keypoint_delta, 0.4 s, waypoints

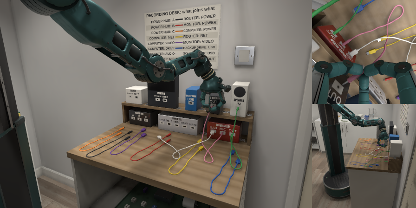R 236 272 865, 2 100 3, -100 2 2, 5, tips 0 -11 137, 8 4 136, -10 6 138. Base. Camera 430, -1 26 97, 100 2 0

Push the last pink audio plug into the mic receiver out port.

R504503510496500499505500498t500507495i496497497m509495493 B500500500
